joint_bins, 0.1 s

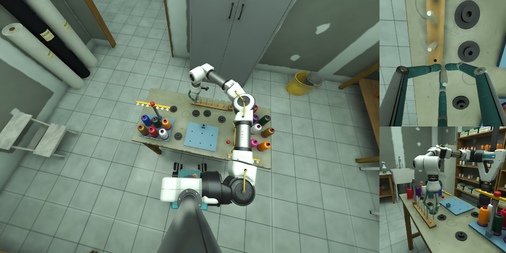R joints 99 13 -113 54 -72 76 75, 678 -24 84, 0 0 -100, -79 61 0, 7, tips 0 -10 199, 9 6 200, -7 4 199. Torso joints 333. Base. Camera 78 -3 1033, 36 1 -93, 3 -100 0

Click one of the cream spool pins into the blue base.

132 134 128 148 125 125 142 0 128 128 128 129 127 128 128 128 128 128 128 128 128
